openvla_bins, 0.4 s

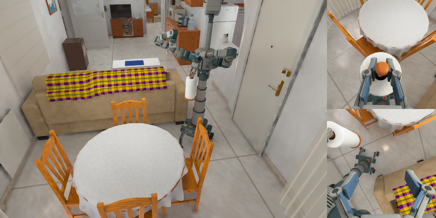R 92 -545 2048, -4 91 40, -98 -11 14, 96. L 278 -335 2003, -40 92 -8, -83 -32 45, 20. Base. Camera 2190, 0 -82 -58

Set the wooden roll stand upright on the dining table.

127 128 128 128 128 128 255 127 128 128 128 128 128 31 211 96 104
